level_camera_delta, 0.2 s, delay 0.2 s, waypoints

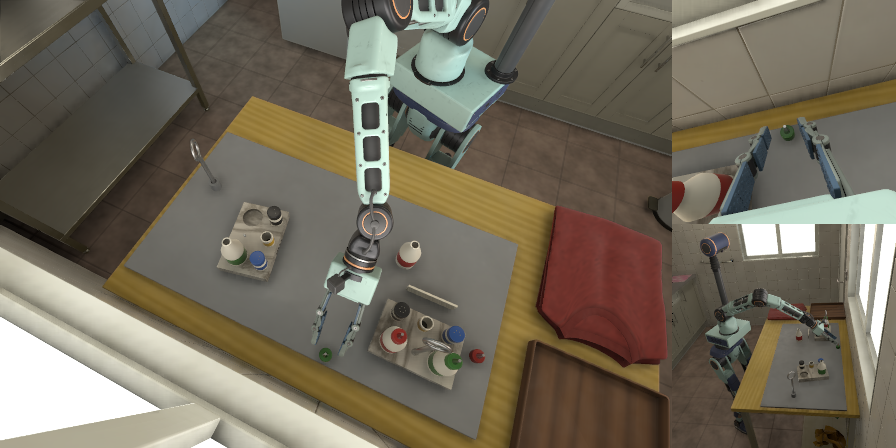R 3 715 73, -28 67 -68, -92 0 38, 49. Base. Camera 803, 2 90 43, 100 -2 0

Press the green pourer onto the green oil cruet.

R495533486 B501500500
